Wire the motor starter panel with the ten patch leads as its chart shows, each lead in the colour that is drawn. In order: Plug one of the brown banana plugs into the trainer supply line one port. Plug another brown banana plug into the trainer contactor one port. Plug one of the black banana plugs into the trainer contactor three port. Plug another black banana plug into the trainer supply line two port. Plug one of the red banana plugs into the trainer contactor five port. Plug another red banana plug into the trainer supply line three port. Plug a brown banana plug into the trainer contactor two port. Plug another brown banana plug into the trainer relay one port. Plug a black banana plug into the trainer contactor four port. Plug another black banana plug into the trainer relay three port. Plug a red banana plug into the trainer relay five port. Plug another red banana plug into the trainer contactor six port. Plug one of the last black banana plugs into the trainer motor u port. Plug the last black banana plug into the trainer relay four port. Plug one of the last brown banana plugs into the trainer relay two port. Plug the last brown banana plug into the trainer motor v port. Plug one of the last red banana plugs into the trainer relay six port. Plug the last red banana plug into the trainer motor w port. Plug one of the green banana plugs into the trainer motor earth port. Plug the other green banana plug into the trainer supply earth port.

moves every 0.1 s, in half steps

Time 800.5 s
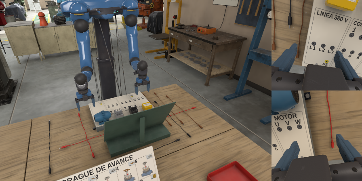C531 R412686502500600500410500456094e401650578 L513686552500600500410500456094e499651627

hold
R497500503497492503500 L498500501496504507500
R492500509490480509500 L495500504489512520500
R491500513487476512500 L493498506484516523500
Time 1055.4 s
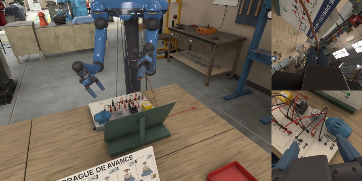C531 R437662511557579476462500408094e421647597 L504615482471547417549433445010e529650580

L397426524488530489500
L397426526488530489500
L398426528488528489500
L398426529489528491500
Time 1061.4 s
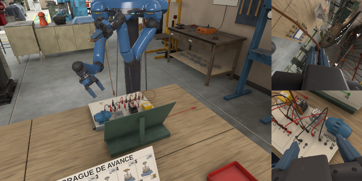C531 R437662511557579476462500408094e421647597 L439567505434536434500412452010e492622561

hold
hold
hold
hold
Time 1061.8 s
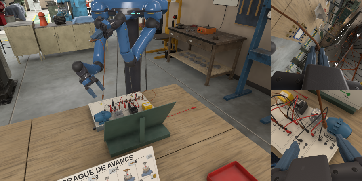C531 R437662511557579476462500408094e421647597 L439567505434536434500412452010e492622561

hold
hold
hold
hold
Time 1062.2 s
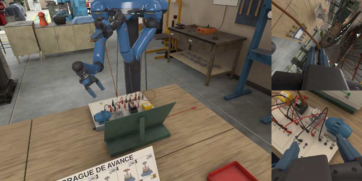C531 R437662511557579476462500408094e421647597 L439567505434536434500412452010e492622561

hold
hold
hold
hold
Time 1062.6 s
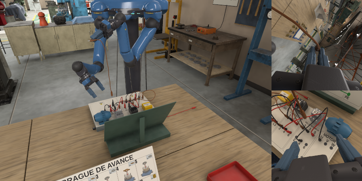C531 R437662511557579476462500408094e421647597 L439567505434536434500412452010e492622561

hold
hold
hold
hold
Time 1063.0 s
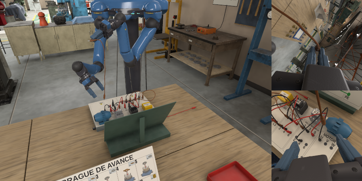C531 R437662511557579476462500408094e421647597 L439567505434536434500412452010e492622561

hold
hold
hold
hold
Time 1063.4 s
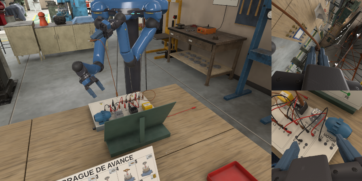C531 R437662511557579476462500408094e421647597 L439567505434536434500412452010e492622561

hold
hold
hold
hold
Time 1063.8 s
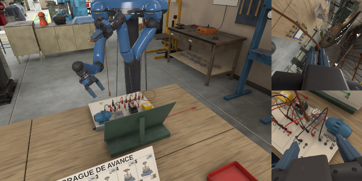C531 R437662511557579476462500408094e421647597 L439567505434536434500412452010e492622561

hold
hold
hold
hold
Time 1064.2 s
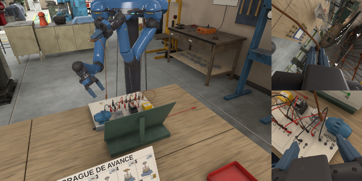C531 R437662511557579476462500408094e421647597 L439567505434536434500412452010e492622561

hold
hold
hold
hold
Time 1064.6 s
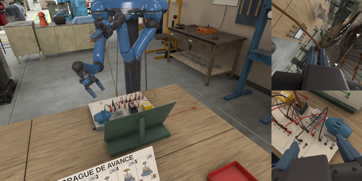C531 R437662511557579476462500408094e421647597 L439567505434536434500412452010e492622561

hold
hold
hold
hold
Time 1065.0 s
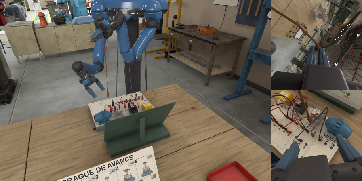C531 R437662511557579476462500408094e421647597 L439567505434536434500412452010e492622561

hold
hold
hold
hold
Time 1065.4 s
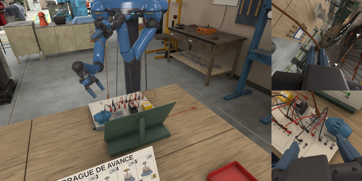C531 R437662511557579476462500408094e421647597 L439567505434536434500412452010e492622561

hold
hold
hold
hold
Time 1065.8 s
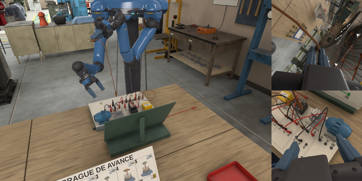C531 R437662511557579476462500408094e421647597 L439567505434536434500412452010e492622561

hold
hold
hold
hold
